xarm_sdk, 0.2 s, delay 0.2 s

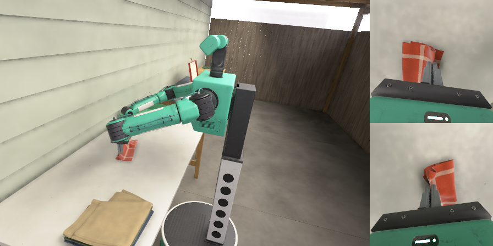R 645 -97 52, -1 -1 -100, -96 -27 1, 3. L 601 84 46, -1 0 -100, 97 26 -1, 2. Base. Camera -64 1203 845, 20 -89 -40, -96 -26 10
right.set_servo_cartesian([644.6, -97.2, 52.1, 179.6, -0.3, -74.2])
right.set_gripper_position(19)
left.set_servo_cartesian([601.2, 83.8, 46.4, -179.4, 0.1, 104.9])
left.set_gripper_position(16)
base.move(0.0, 0.0, 0.0)

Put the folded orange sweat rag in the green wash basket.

right.set_servo_cartesian([644.6, -97.3, 51.8, 179.6, -0.3, -74.2])
right.set_gripper_position(1)
left.set_servo_cartesian([612.2, 87.5, 30.8, -178.0, 0.6, 104.9])
left.set_gripper_position(0)
base.move(0.0, -0.2, 0.0)
